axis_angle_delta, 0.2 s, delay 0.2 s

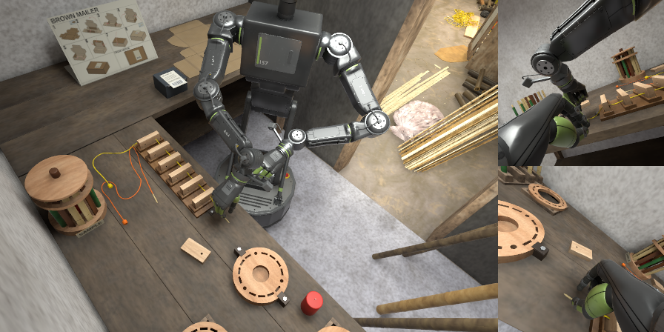R 655 -43 50, 2 2 -100, 81 -58 0, 5, tips 15 32 125, 15 61 126, 6 43 74, -10 40 65, -22 39 59. L 499 6 77, 40 -49 -77, -76 29 -58, 0, tips 16 -41 124, 24 -50 125, 6 -50 125, -10 -41 60, -22 -40 55. Base. Camera 1202 59 1001, -63 -6 -77, -20 97 9

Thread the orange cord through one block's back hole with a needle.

right position: -0.8 -2.4 4.9; rotation: -0.75 0.66 0.01 1.2; gripper: 0.6; thumb: 0.0 0.0 0.0; index: 0.0 0.0 0.0; middle: 0.0 0.0 0.1; ring: 0.0 0.0 0.0; little: 0.1 0.0 0.0
left position: 0.0 0.0 0.0; thumb: 0.0 -0.2 -0.1; index: 0.0 0.2 -0.1; middle: 0.0 0.1 -0.1; little: 0.0 0.0 0.0
base: 0.0 0.0 0.0
